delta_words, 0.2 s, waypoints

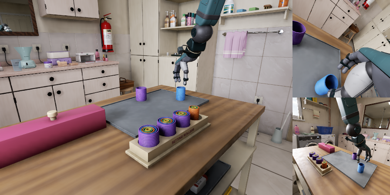R 161 175 801, 0 100 0, -31 0 95, 51, tips 15 14 124, 24 80 125, 6 80 125. Camera 274, -1 30 95, 100 2 0

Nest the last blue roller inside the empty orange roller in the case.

R down 6 tipaway 0 open 1t500499500i500500500m500499500
